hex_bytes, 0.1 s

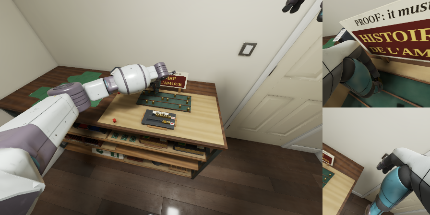R 395 43 406, 0 100 0, 20 0 98, 119, tips 21 -14 152, 30 130 154, 6 130 155. L -48 557 697, 1 100 1, 55 1 -83, 2, tips 21 -41 153, 24 -73 155, 9 -54 85. Base. Head 12 47. Camera 626, 0 74 68, 100 0 0

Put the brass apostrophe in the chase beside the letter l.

8008008008008008000008008008008008008008008008007CE8647E4801804838FFF800800800800800800800800800800800800800800
